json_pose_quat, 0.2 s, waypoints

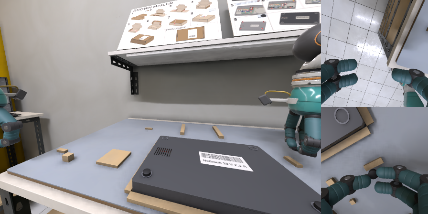R 418 -323 840, 0 0 -100, 76 -65 0, 5, tips 0 -14 129, 12 11 131, -12 7 130. L 413 382 853, 0 0 -100, 1 -100 0, 47, tips 0 32 129, 12 -31 131, -12 -31 130. Base. Head 0 8. Camera 189 0 976, 99 0 -14, 0 -100 0
{"right": {"position": [0.418, -0.323, 0.840], "rotation": [0.001, -0.907, -0.420, 0.002], "gripper": 0.005, "thumb": [0.000, -0.014, 0.129], "index": [0.012, 0.011, 0.131], "middle": [-0.012, 0.007, 0.130]}, "left": {"position": [0.413, 0.382, 0.853], "rotation": [0.001, 1.000, 0.003, -0.001], "gripper": 0.047, "thumb": [0.000, 0.032, 0.129], "index": [0.012, -0.031, 0.131], "middle": [-0.012, -0.031, 0.130]}, "base": [0.000, 0.000, 0.000], "head": [-0.002, 0.138]}

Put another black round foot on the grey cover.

{"right": {"position": [0.427, -0.287, 0.840], "rotation": [0.001, -0.955, -0.298, 0.002], "gripper": 0.003, "thumb": [0.000, -0.012, 0.129], "index": [0.012, 0.009, 0.130]}, "left": {"index": [0.012, -0.032, 0.131], "middle": [-0.012, -0.031, 0.131]}}
